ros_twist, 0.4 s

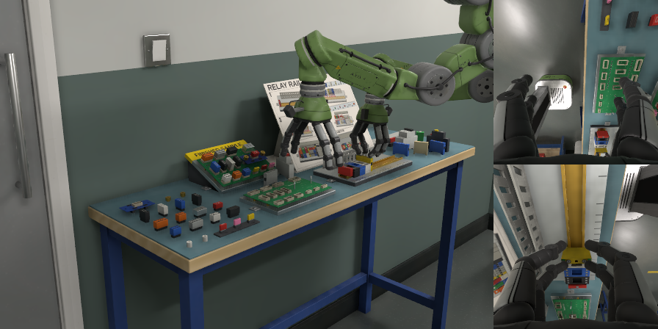R 392 107 72, 1 10 -99, -100 1 -1, 27, tips 18 -21 147, 18 22 146, -18 22 146, -18 -21 146. L 278 518 164, 0 0 -100, 100 -4 0, 126, tips 18 74 147, 18 -74 147, -18 -74 147, -18 74 147. Base. Camera -570 1529 545, 70 -66 -29, -69 -73 -1

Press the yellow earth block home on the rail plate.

right_twist: {linear: {x: -0.003, y: -0.003, z: -0.013}, angular: {x: 0.00, y: 0.00, z: 0.00}}
right_gripper: {position: 0.027}
right_thumb: {thumb_x: 0.000, thumb_y: 0.000, thumb_z: 0.000}
right_index: {index_x: 0.000, index_y: 0.000, index_z: 0.000}
right_middle: {middle_x: 0.000, middle_y: 0.000, middle_z: 0.000}
right_ring: {ring_x: 0.000, ring_y: 0.000, ring_z: 0.000}
left_twist: {linear: {x: -0.002, y: -0.002, z: 0.001}, angular: {x: 0.00, y: 0.00, z: 0.00}}
left_gripper: {position: 0.126}
left_thumb: {thumb_x: 0.000, thumb_y: 0.000, thumb_z: 0.000}
left_index: {index_x: 0.000, index_y: 0.000, index_z: 0.000}
left_middle: {middle_x: 0.000, middle_y: 0.000, middle_z: 0.000}
left_ring: {ring_x: 0.000, ring_y: 0.000, ring_z: 0.000}
cmd_vel: {linear: {x: 0.000, y: 0.000}, angular: {z: 0.000}}
